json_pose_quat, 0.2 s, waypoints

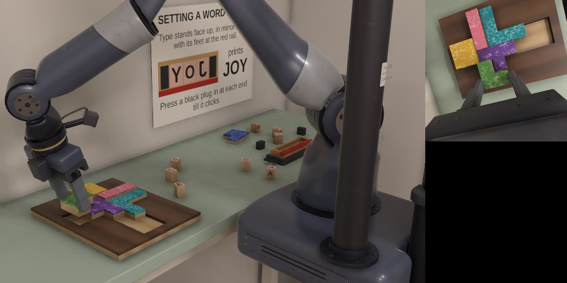R 406 342 57, 2 -31 -95, -100 -7 0, 54. Camera -434 845 496, 66 -68 -32, -72 -70 1
{"arm": {"position": [0.406, 0.342, 0.057], "rotation": [0.108, 0.723, -0.672, 0.116], "gripper": 0.054}}

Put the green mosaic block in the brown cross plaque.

{"arm": {"position": [0.407, 0.342, 0.051], "rotation": [0.107, 0.723, -0.672, 0.116], "gripper": 0.048}}
